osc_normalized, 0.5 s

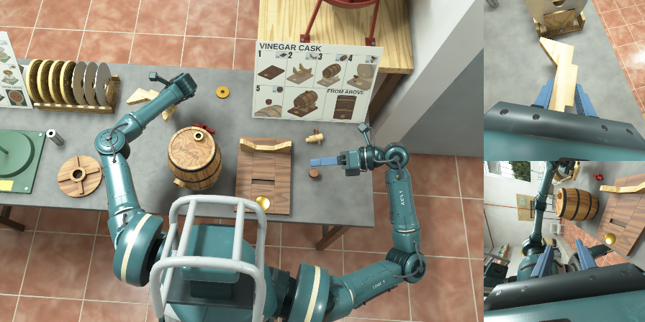R 420 -152 318, -25 90 -35, 45 -22 -87, 43. L 581 428 96, 4 60 -80, 97 -21 -10, 39. Base. Camera -23 -76 1377, 34 11 -93, 31 -95 0

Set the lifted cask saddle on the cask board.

[0.000, 0.000, 0.000, 0.000, 0.000, 0.000, 0.22, 0.094, -0.287, 0.052, -0.205, 0.146, -0.517, 0.47, 0.000, 0.000, 0.000]
